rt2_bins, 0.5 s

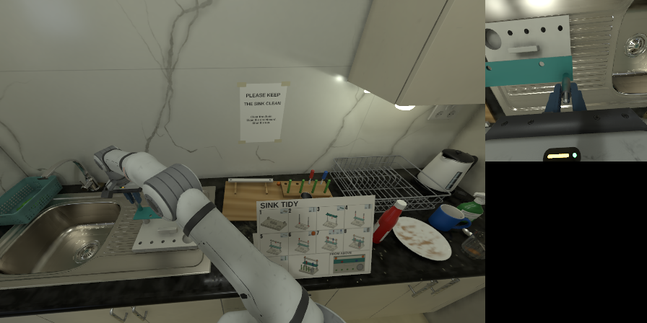R 553 539 1048, 7 0 -100, 1 100 0, 16. Base. Camera 10 143 1634, 79 -6 -61, -8 -100 0

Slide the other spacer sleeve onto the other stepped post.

0 128 128 127 128 128 128 191 128 128 128
